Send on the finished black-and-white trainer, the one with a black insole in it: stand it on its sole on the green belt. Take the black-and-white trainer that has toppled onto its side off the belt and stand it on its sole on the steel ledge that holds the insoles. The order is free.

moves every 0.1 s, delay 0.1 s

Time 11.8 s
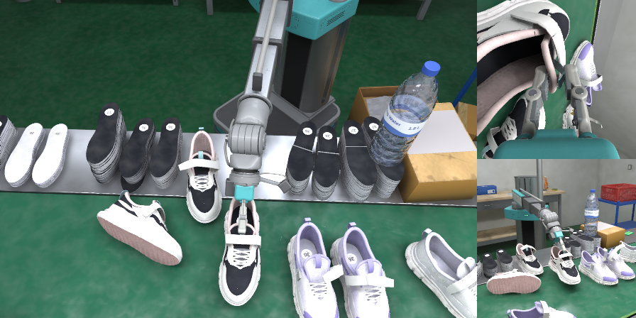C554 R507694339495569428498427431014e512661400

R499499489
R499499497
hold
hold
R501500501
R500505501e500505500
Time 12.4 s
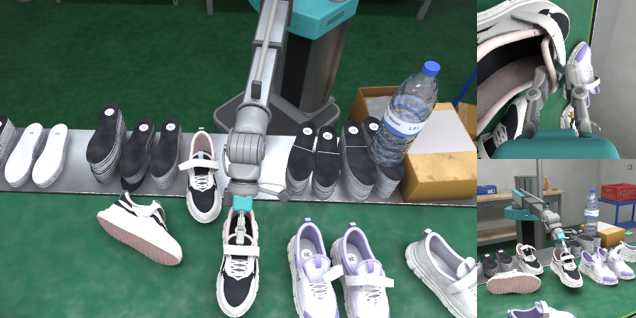C554 R506694336495569428498428431014e512661396

R500513500e500514500
R500520500e500520499
R500523500e500522499
R500520501e500521500
R500514500e500515500
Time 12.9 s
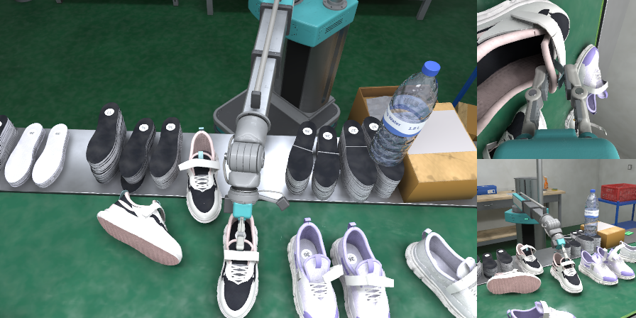C554 R506704336495569427498427431014e512671397

hold
hold
hold
hold
R502504496502499501525
hold
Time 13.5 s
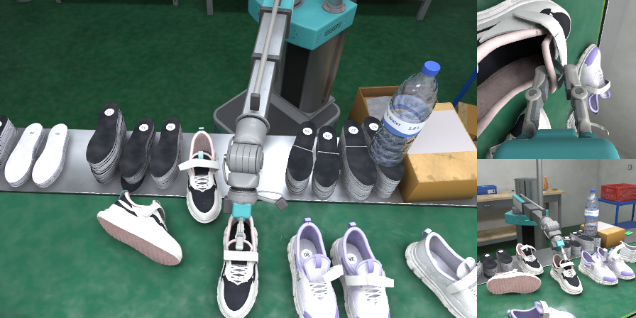C554 R506705337495568427497426432014e511672397

hold
R500500500501500500500
hold
hold
hold
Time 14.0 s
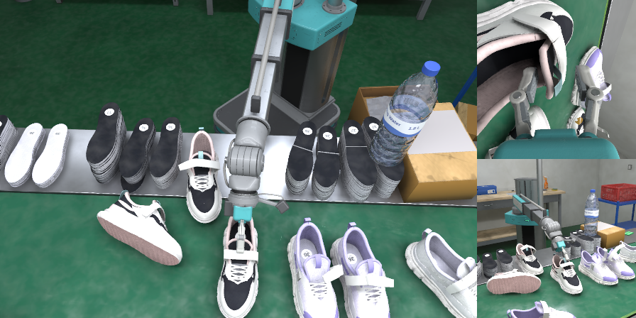C554 R506706336495569428498428431039e512672396

hold
R500499501499500500500
R500496504497500500500
R500493507494500501500
R501490510492500501500
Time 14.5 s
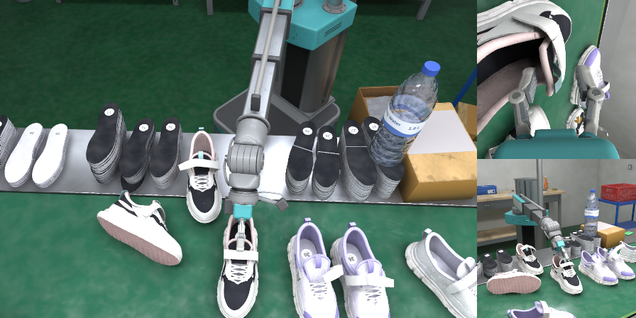C554 R506704338495566425499425434039e512672399

R501489511492500500500
R500490509493500500500
R500492506495500501500
hold
hold
